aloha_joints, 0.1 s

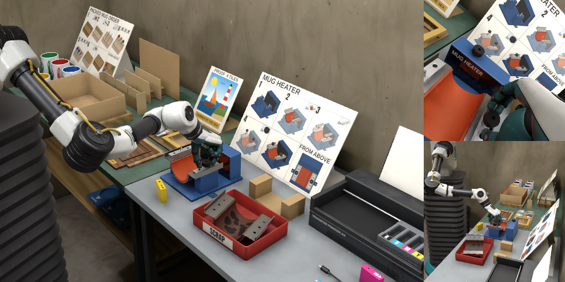R joints -13 55 100 33 -51 34, 407 -513 109, -1 -1 -100, 95 -30 -1, 30, tips 15 24 124, 24 70 125, 6 69 125, -10 41 64, -21 39 58. Torso joints 440. Base. Camera -769 -1297 952, 74 48 -48, 54 -84 0
[-0.234, 0.965, 1.754, 0.574, -0.889, 0.600, 0.32, 0.015, 0.024, 0.124, 0.024, 0.070, 0.125, 0.006, 0.069, 0.125, -0.010, 0.041, 0.064, -0.021, 0.039, 0.058, 0.440, 0.000, 0.000, 0.000]

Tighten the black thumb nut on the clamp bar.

[-0.250, 1.076, 1.702, 0.947, -0.748, 0.166, 0.31, 0.015, 0.024, 0.124, 0.024, 0.069, 0.125, 0.006, 0.069, 0.125, -0.010, 0.041, 0.065, -0.021, 0.039, 0.059, 0.440, 0.000, 0.000, 0.000]
